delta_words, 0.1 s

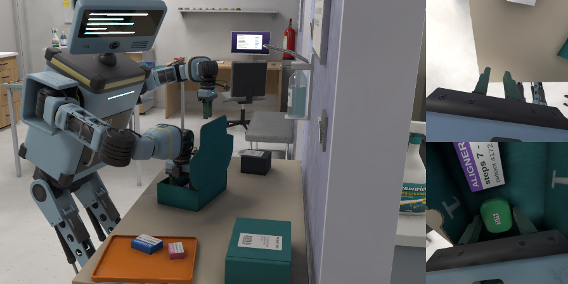R -106 648 1570, 1 100 0, 90 -1 -44, 66. L -20 458 2011, -1 100 1, -39 0 -92, 28. Base. Camera 672, 0 28 96, 100 -1 0

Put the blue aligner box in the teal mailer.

R left 1 up 26 near 1
